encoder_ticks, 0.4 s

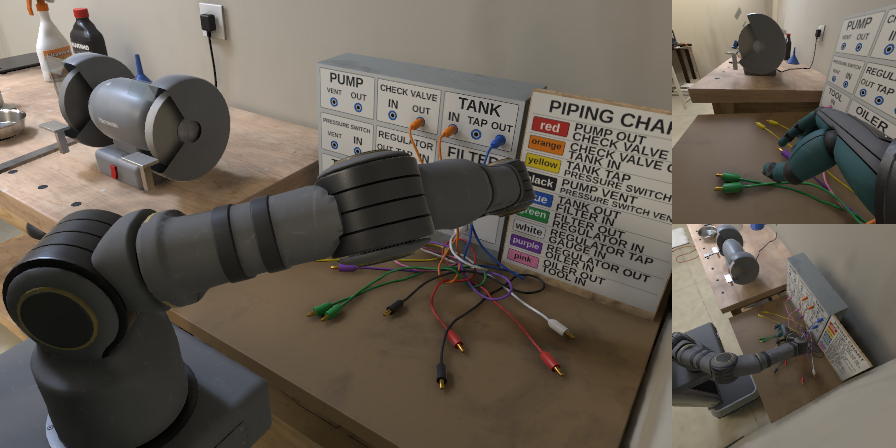R joints 58 72 59 71 -3 82 -59, 468 -46 109, -51 41 -75, 54 84 9, 17, tips 13 19 105, 13 60 105, 5 37 63. Torso joints 543. Base. Camera -118 -407 550, 69 51 -51, 59 -81 -1
2704,2863,2715,2854,2015,2975,1379,17,13,19,105,13,60,105,5,37,63,543,0,0,2048

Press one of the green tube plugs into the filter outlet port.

2480,3017,2667,2555,1927,3246,1247,17,14,18,105,13,60,105,6,37,62,543,0,0,2048
